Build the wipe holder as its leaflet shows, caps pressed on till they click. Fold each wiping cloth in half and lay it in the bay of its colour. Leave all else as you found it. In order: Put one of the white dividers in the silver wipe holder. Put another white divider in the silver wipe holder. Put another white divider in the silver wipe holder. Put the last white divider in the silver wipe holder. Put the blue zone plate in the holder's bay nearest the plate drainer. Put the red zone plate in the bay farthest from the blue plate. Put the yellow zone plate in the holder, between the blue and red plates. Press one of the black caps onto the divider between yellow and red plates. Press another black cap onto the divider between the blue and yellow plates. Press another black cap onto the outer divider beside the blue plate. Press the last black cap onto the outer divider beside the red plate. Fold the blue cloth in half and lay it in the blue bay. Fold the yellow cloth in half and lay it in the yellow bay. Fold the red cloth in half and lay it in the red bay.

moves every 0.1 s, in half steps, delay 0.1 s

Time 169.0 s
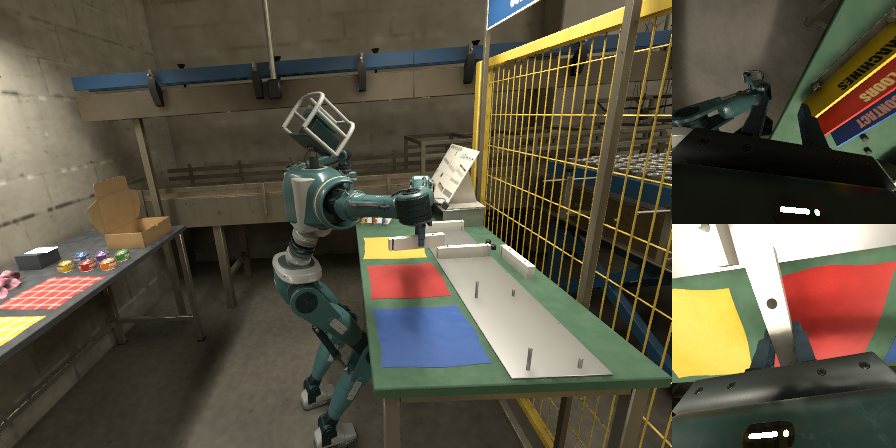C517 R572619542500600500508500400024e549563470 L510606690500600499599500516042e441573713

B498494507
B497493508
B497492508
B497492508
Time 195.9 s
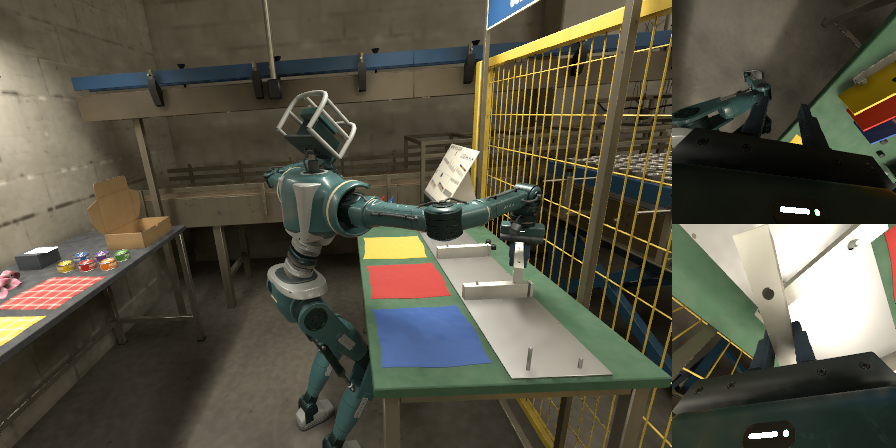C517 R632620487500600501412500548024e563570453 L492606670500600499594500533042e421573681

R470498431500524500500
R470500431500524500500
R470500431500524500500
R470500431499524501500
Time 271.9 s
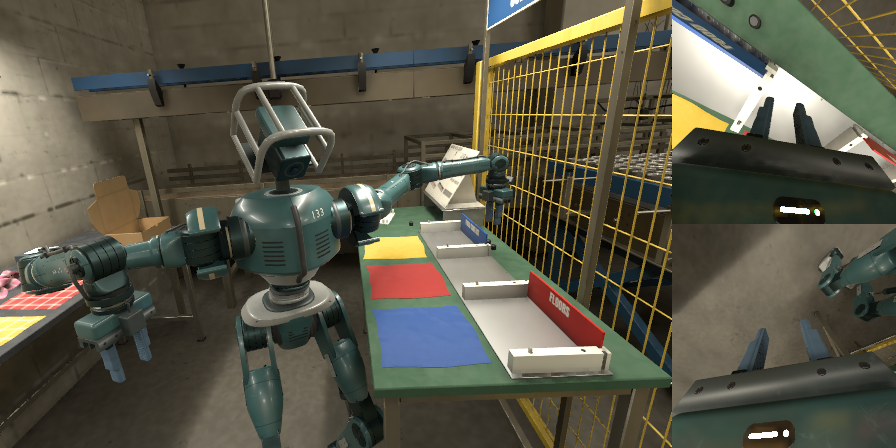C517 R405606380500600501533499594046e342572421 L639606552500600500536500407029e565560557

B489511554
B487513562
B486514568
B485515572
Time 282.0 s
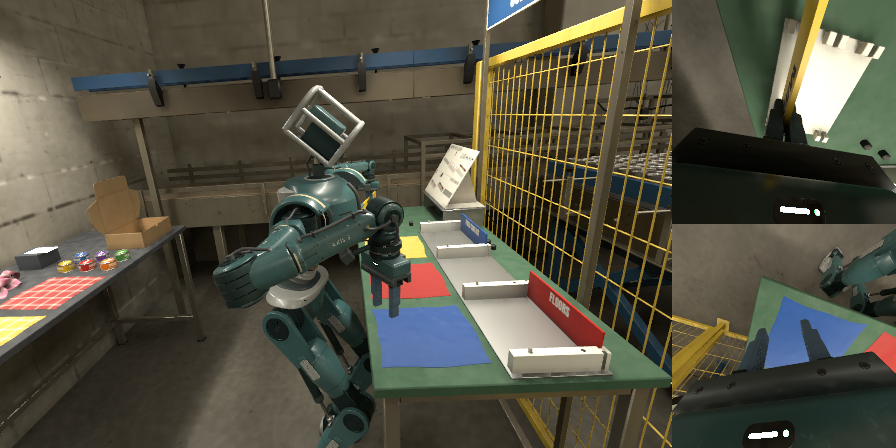C517 R524606417499600500449499586046e454572395 L543622712500600500594500467005e494567655

L513430476500498500500
L526452458500496500500
L535476442500496500500
L540490432500496500500
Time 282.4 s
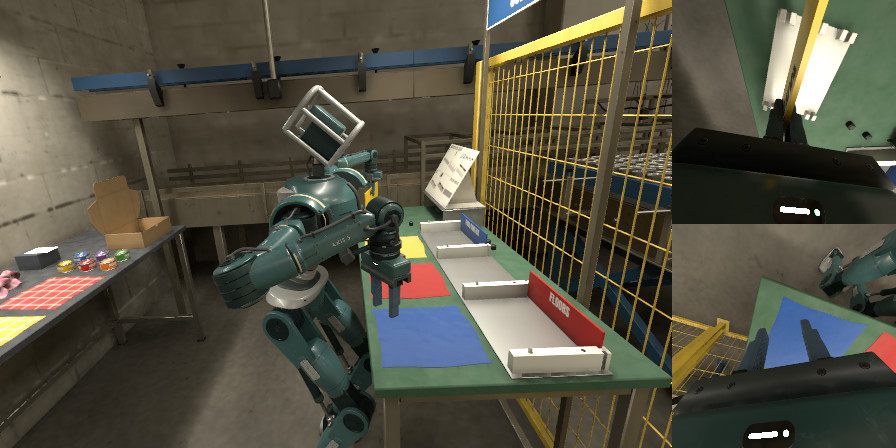C517 R524606417499600500449499586046e454572395 L547609705500600500595500469005e492562655

L541496431499494499500
L541496431499494499500
L543496429497496500500
L541496431499496501500
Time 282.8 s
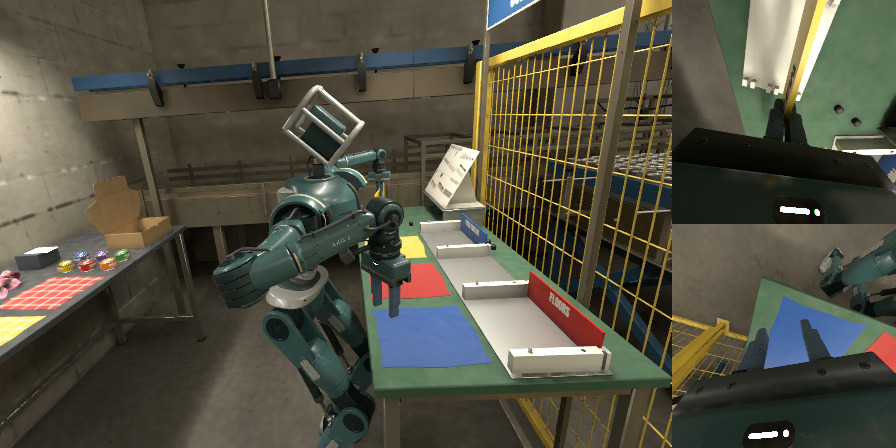C517 R524606417499600500449499586046e454572395 L556608690500600500596500473005e490561654

L543496432500494500500
L541496431
L541496431499496499500
L541496431499494499500
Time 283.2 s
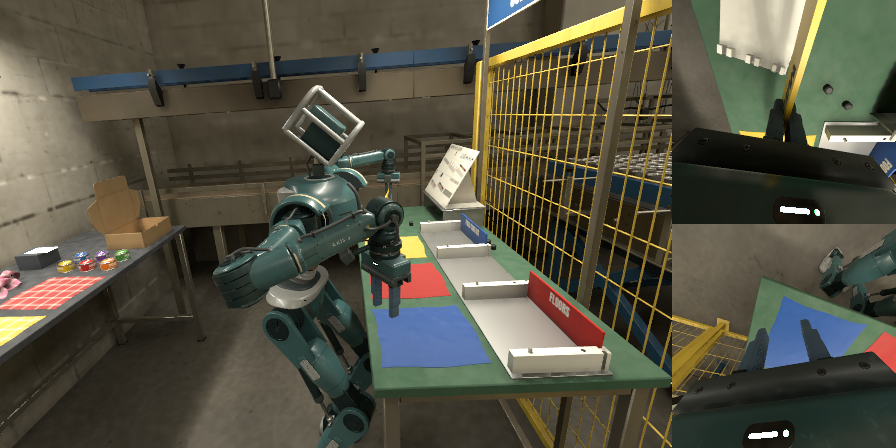C517 R524606417499600500449499586046e454572395 L565607674500600500597500476005e492561654

L541496431500494500500
L541494431500496500500
L540496432500496500500
L540496432500496500500
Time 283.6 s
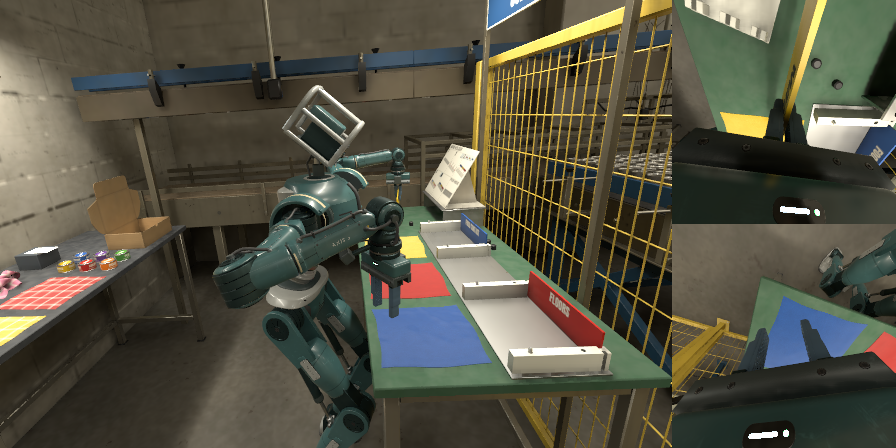C517 R524606417499600500449499586046e454572395 L574606658500600500598500480005e498561655

L541496431500496500500
L540496429500496500500
L537498429500496500500
L533498428500496500500
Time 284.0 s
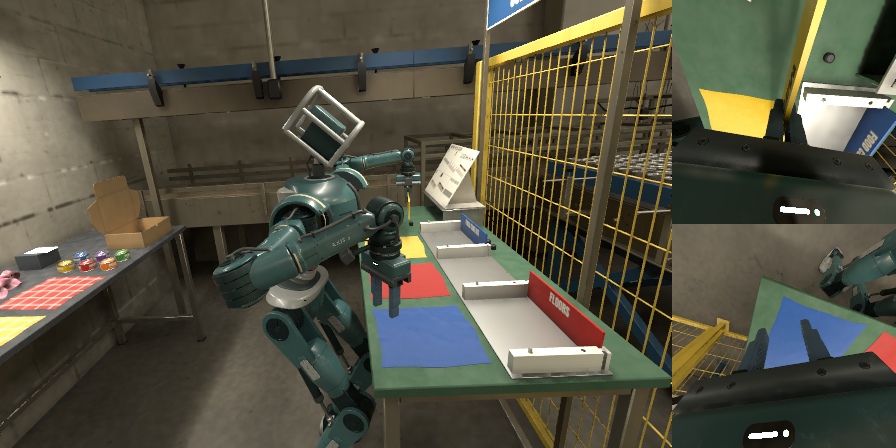C517 R524606417499600500449499586046e454572395 L583606643500600501599500484005e508562656

L531498427
L531498427500498500500
L530498425500496500500
L530498425
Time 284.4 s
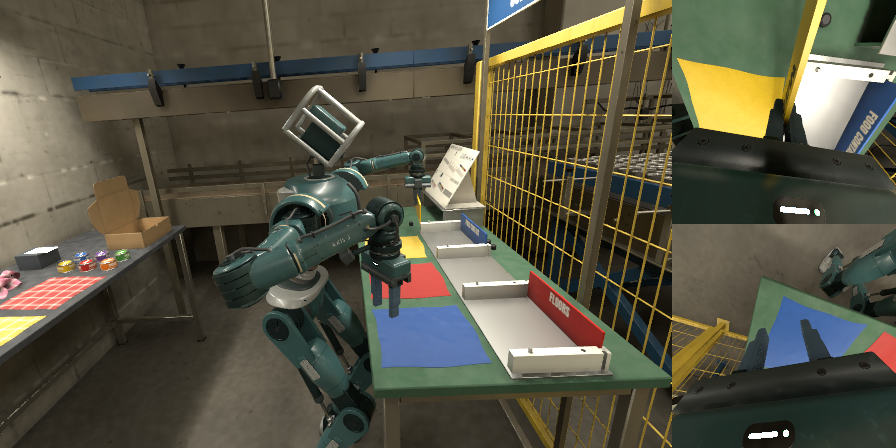C517 R524606417499600500449499586046e454572395 L590605626500600501599500486005e520566656

L530498428500498500500
L528500426500498500500
L530500425500498500500
L530498425501496499500
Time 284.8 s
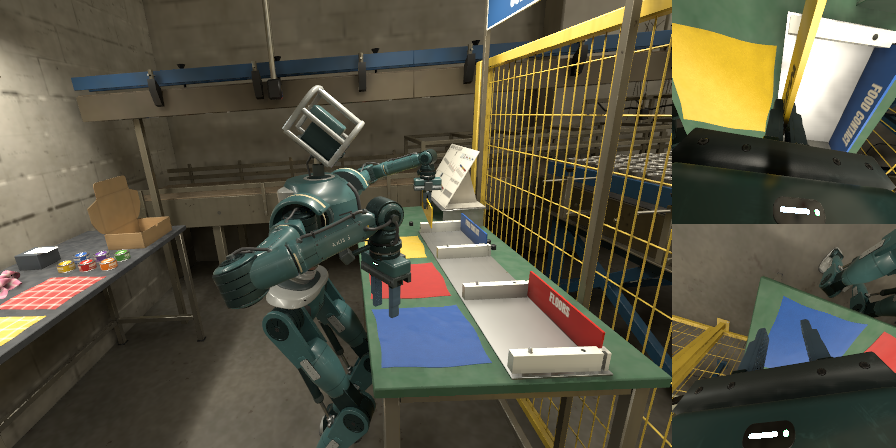C517 R524606417499600500449499586046e454572395 L596605609500600501599500489005e535572652

L531498427
L531498427500498500500e569514459
L530498425500498500500
L530498425499498499500
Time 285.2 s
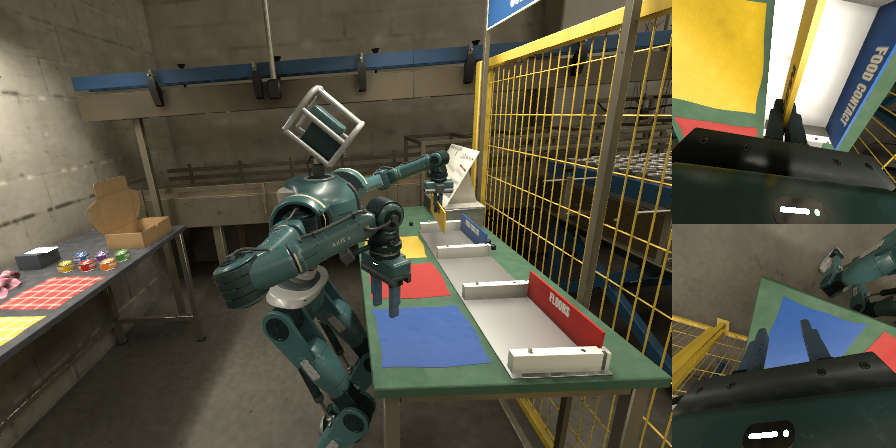C517 R524606417499600500449499586046e454572395 L603605593500600502600500491005e552577644

L528500426500496500500e555494453
L528500426e550478456
L530498425501498499500e547476453
L530498425500496497500e547476448
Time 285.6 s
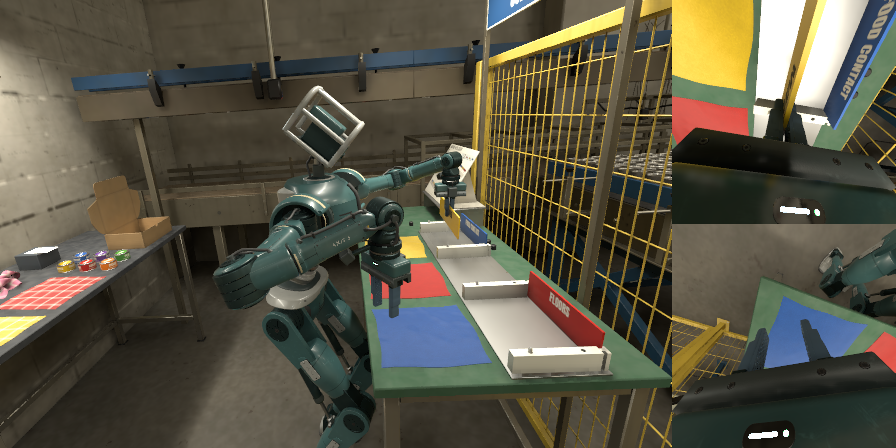C517 R524606417499600500449499586046e454572395 L609605576500600502600500493005e564576633

Re497494500 L531498427e541470448
L533500428500498500500e540470441
L534498429e540484435
L537498429501498499500e535494434
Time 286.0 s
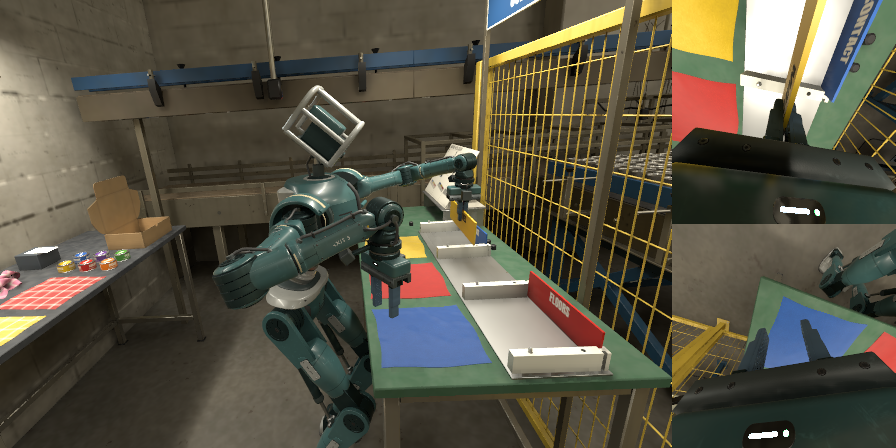C517 R524606417499600500449499586046e454572395 L616605559500600503600500496005e574570620

L540502432e533490431
L543502432
L543500432
L543500432501500499500
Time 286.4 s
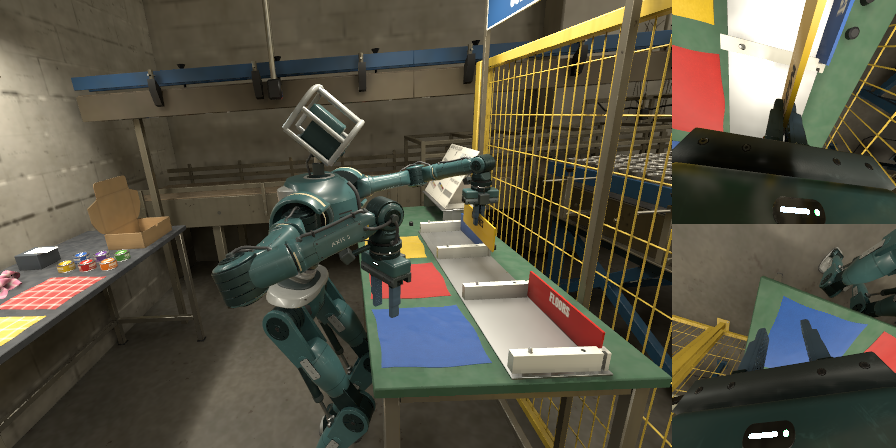C517 R524606417499600500449499586046e454571395 L625605544500600503600500496005e582568604

L544500434501498499500
L544500434
L543502435501500499500
L534500446
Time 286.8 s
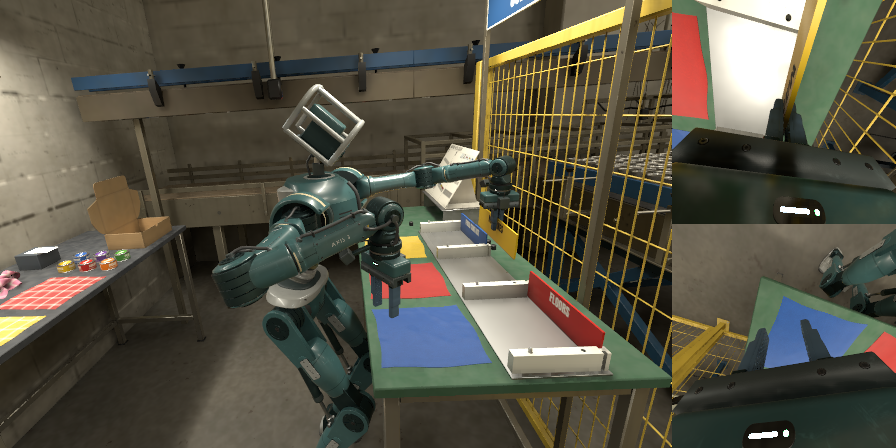C517 R524606417499600500449499586046e454571395 L634606529499600504600501497005e585566585

L524500462500500497500
L513498482
hold
hold
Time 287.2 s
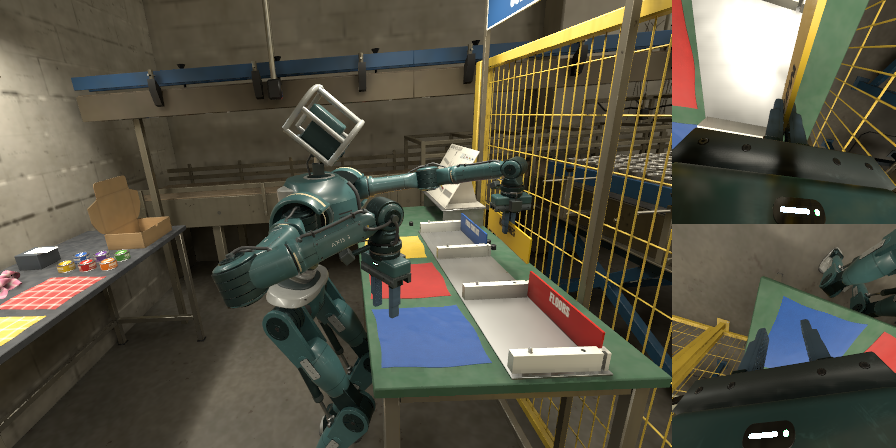C517 R524606417499600500449499586046e454571395 L638606522501600505600500498005e585565571

hold
L500500500
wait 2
L497504494
L494508492
L496512493
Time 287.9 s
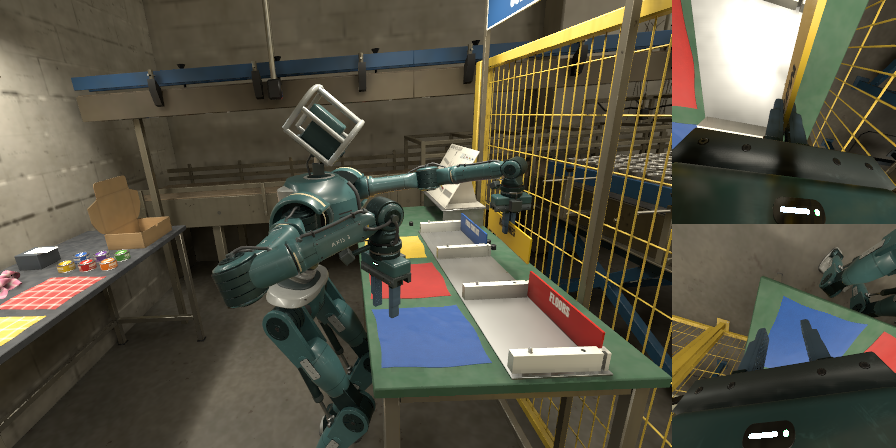C517 R524606417499600500449499586046e454571395 L638606521501600505600500497005e585565571

L497516494
L499524496
L499528499
L499526501
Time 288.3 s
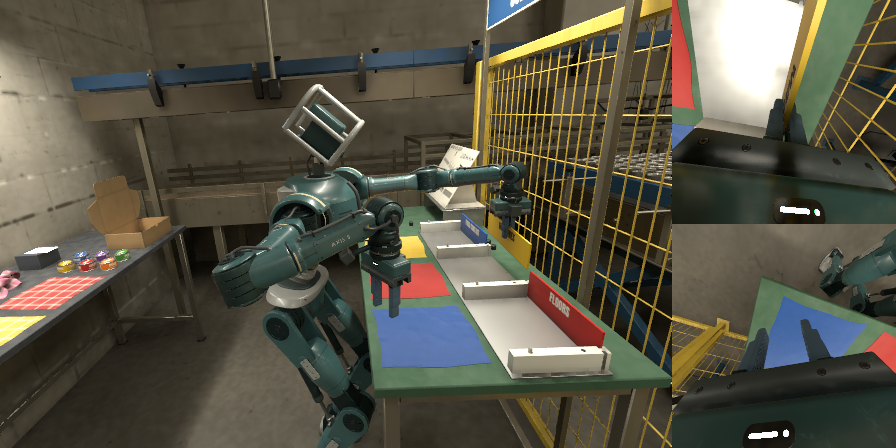C517 R524606417499600500449499586046e454571395 L638610520501600505600499497005e585567571

L500522500
L500518500
L500512500
hold
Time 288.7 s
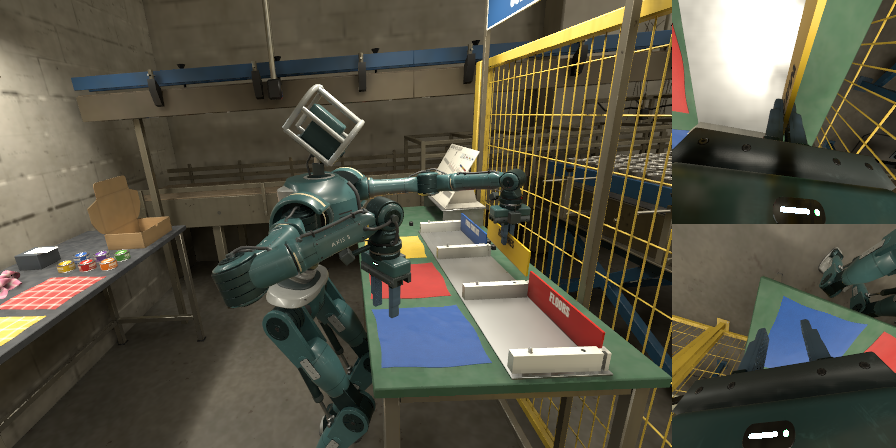C517 R524606417499600500449499586046e454571395 L637615520501600505600500497005e585570571

hold
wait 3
L500502500
L500506500
L500508500
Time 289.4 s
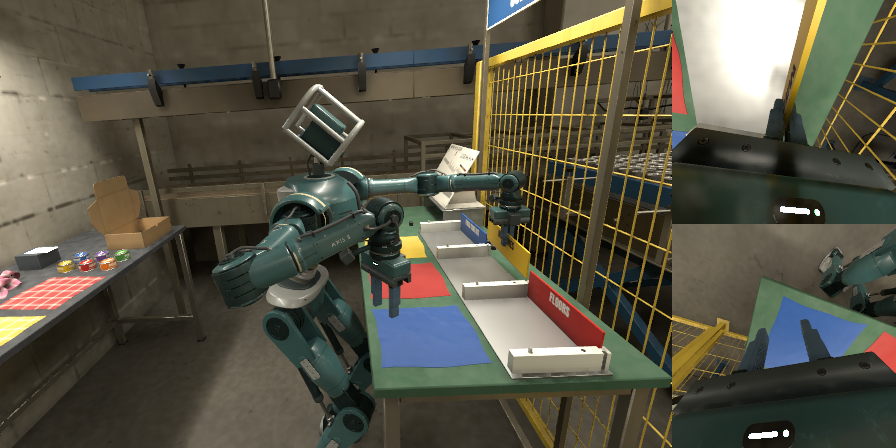C517 R524606417499600500449499586046e454571395 L637617520501600505600500497005e585571572

L500506500
L500504500
L500504500
L500504500
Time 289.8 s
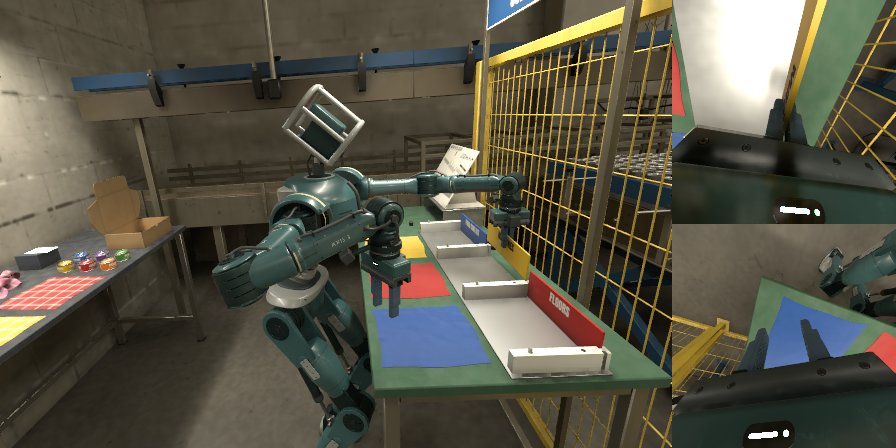C517 R524606417499600500449499586046e454571395 L637618520501600505600500497005e585571572

hold
L500502500
L500502500
L500502500
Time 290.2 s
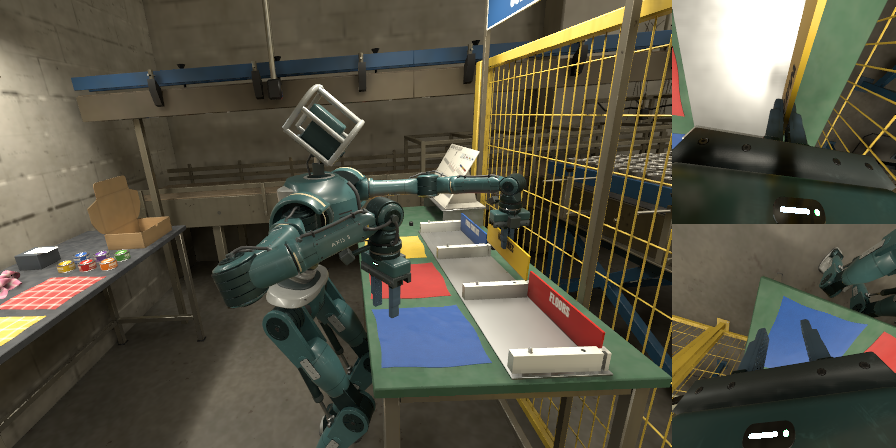C517 R524606417499600500449499586046e454571395 L637619520501600505600500497005e585572572

L500502500
L500504500
hold
L500502500
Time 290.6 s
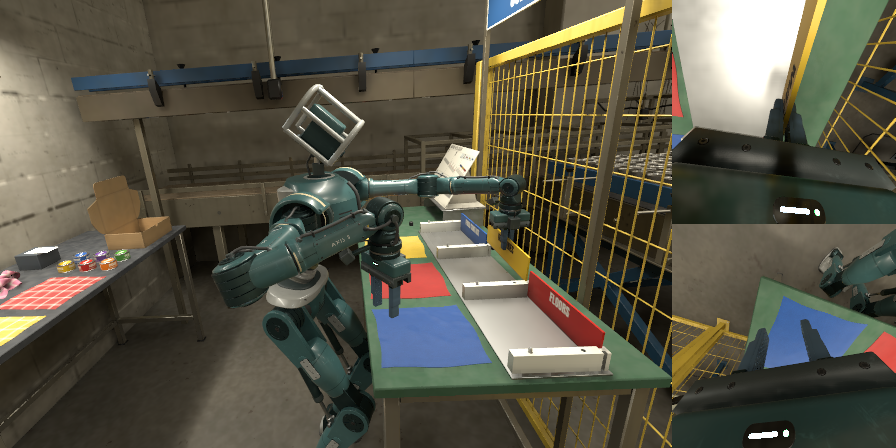C517 R524606417499600500449499586046e454571395 L638620520501600505600500497005e585572572

L500502500
hold
hold
L499500501
hold
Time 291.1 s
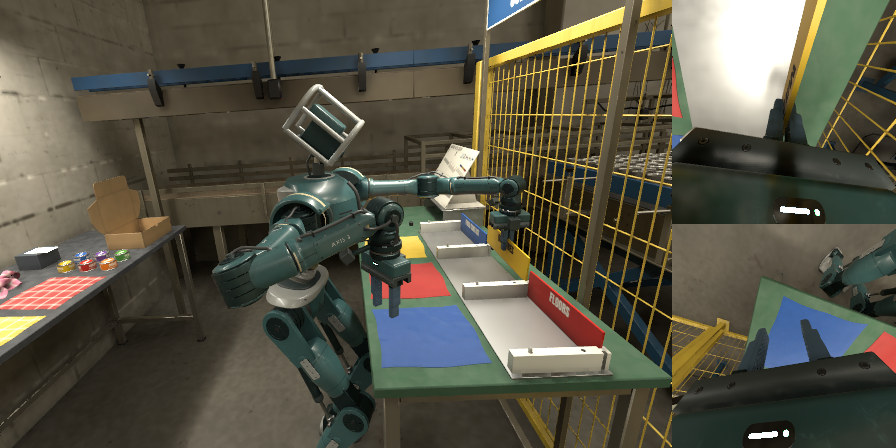C517 R524606417499600500449499586046e454571395 L638620520501600505600500497005e585573572

hold
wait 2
L500498497
hold
L500500497
